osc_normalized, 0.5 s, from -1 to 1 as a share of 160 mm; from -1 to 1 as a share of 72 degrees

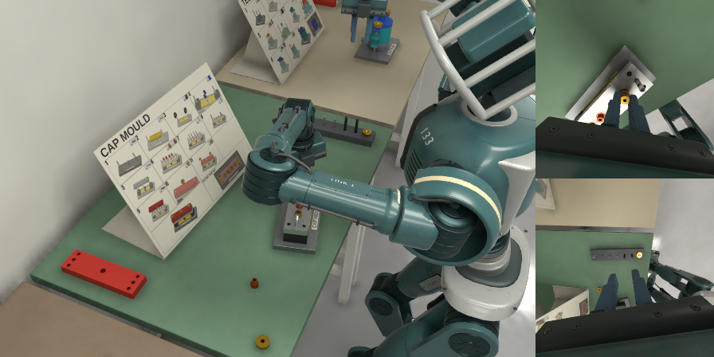R 379 -381 301, 0 0 -100, -97 -25 0, 24. L 391 -20 92, -8 -7 -99, -71 -70 10, 14. Base. Camera 61 967 1046, 29 -68 -68, -92 -40 1

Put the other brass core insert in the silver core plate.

[0.000, 0.000, 0.000, 0.000, 0.000, 0.000, 0.56, 0.009, 0.012, -0.027, 0.000, 0.000, 0.000, 0.99, 0.000, 0.000, 0.000]
